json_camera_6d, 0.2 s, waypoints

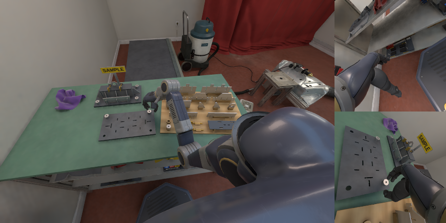R -95 -16 724, -1 60 80, -88 -38 28, 34, tips 15 22 124, 23 71 125, 6 71 125, -10 40 65, -21 39 59. L -268 717 687, 0 61 79, 47 70 -54, 96, tips 15 12 123, 21 -106 124, 4 -106 125, -13 -107 122, -28 -104 102. Base. Head -28 52. Camera 1505, 0 -61 -79
{"right": {"position": [-0.095, -0.016, 0.724], "rotation": [-0.472, 0.704, -0.531, -0.882, -0.381, 0.279], "gripper": 0.034, "thumb": [0.015, 0.022, 0.124], "index": [0.023, 0.071, 0.125], "middle": [0.006, 0.071, 0.125], "ring": [-0.010, 0.040, 0.065], "little": [-0.021, 0.039, 0.059]}, "left": {"position": [-0.268, 0.717, 0.687], "rotation": [0.883, -0.373, 0.286, 0.470, 0.700, -0.538], "gripper": 0.096, "thumb": [0.015, 0.012, 0.123], "index": [0.021, -0.106, 0.124], "middle": [0.004, -0.106, 0.125], "ring": [-0.013, -0.107, 0.122], "little": [-0.028, -0.104, 0.102]}, "base": [0.000, 0.000, 0.000], "head": [-0.489, 0.914]}

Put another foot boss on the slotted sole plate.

{"right": {"position": [-0.048, 0.019, 0.698], "rotation": [-0.693, 0.570, -0.441, -0.721, -0.552, 0.419], "gripper": 0.033, "thumb": [0.015, 0.023, 0.124], "index": [0.023, 0.070, 0.125], "middle": [0.006, 0.071, 0.125], "ring": [-0.010, 0.040, 0.066], "little": [-0.021, 0.039, 0.059]}, "left": {"position": [-0.268, 0.718, 0.687], "rotation": [0.883, -0.373, 0.286, 0.470, 0.700, -0.538], "gripper": 0.096, "thumb": [0.015, 0.012, 0.123], "index": [0.021, -0.106, 0.124], "middle": [0.004, -0.106, 0.125], "ring": [-0.013, -0.107, 0.122], "little": [-0.028, -0.104, 0.102]}, "base": [0.000, 0.000, 0.000], "head": [-0.487, 0.914]}
